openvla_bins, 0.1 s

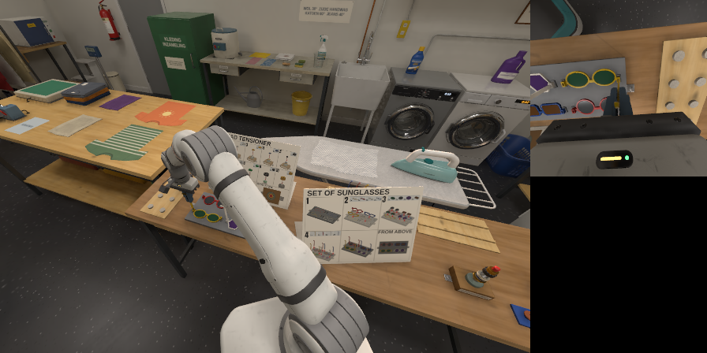R -328 98 890, 0 73 68, -95 -22 23, 3. Base. Head -13 44. Camera 1637, 0 -72 -69

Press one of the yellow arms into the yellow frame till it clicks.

128 130 130 128 128 128 0 128 128 128 128 128
